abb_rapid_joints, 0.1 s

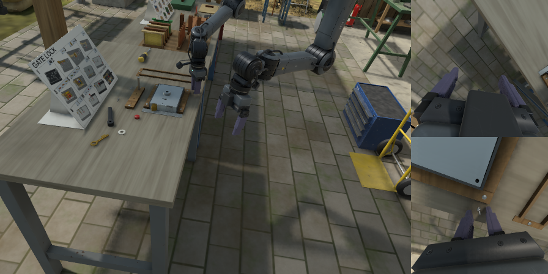R joints -12 19 -19 93 -42 -70 -107, 285 -196 24, 0 0 -100, -17 -99 0, 30. L joints -5 0 1 106 2 -92 -3, 441 253 179, 18 0 -98, 0 -100 0, 94. Torso joints 700. Base. Camera 970 837 761, -46 -61 -64, -84 54 10
T_ROB_R: MoveAbsJ [-12.4,18.9,-19.4,93.4,-41.6,-70.3,-106.9], vmax, fine, tool0;
T_ROB_R: g_MoveTo 30.2;
T_ROB_L: MoveAbsJ [-4.5,-0.4,1.0,106.2,1.6,-91.6,-2.6], vmax, fine, tool0;
T_ROB_L: g_MoveTo 94.0;
Set_torso [699.9];
Set_base [0.0,0.0,0.0];

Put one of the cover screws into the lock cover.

T_ROB_R: MoveAbsJ [-11.4,19.9,-21.6,91.2,-39.4,-68.2,-107.2], vmax, fine, tool0;
Set_base [0.1,0.2,0.0];
